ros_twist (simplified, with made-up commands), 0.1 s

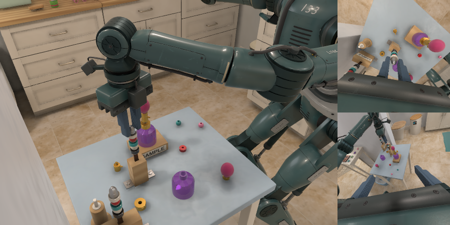R 347 -135 357, 54 64 -55, 71 -69 -12, 110. L 621 252 183, -1 1 -100, -76 -64 0, 22. Base. Camera 606 738 590, -12 -78 -61, -99 17 -3

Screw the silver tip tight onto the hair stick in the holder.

right_twist: {linear: {x: 0.000, y: 0.000, z: 0.000}, angular: {x: 0.00, y: 0.00, z: 0.00}}
right_gripper: {position: 0.110}
left_twist: {linear: {x: 0.000, y: -0.001, z: 0.000}, angular: {x: 0.06, y: -0.01, z: 2.00}}
left_gripper: {position: 0.022}
cmd_vel: {linear: {x: 0.000, y: 0.000}, angular: {z: 0.00}}
